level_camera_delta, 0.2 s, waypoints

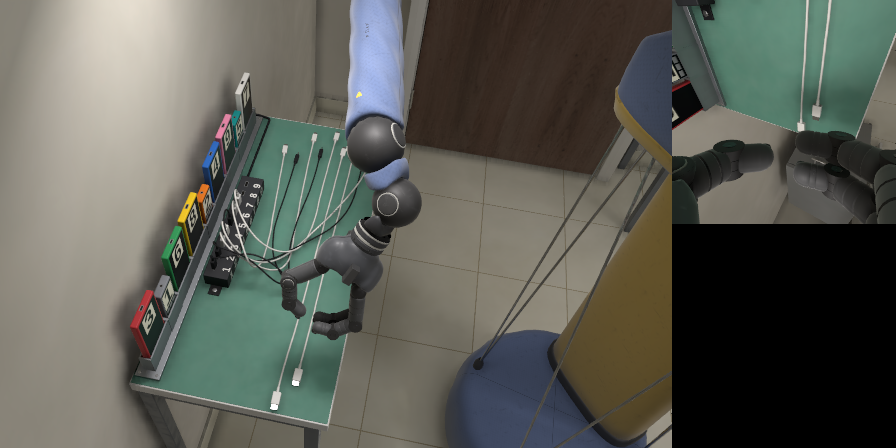R -10 957 526, -51 78 -36, 86 44 -28, 17, tips 0 -21 158, 15 19 160, -15 19 160. Base. Camera 1889, 3 79 61, 100 -4 0

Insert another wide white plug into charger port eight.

R497511494508501489501t500500500i500500500m500500500 B500500500
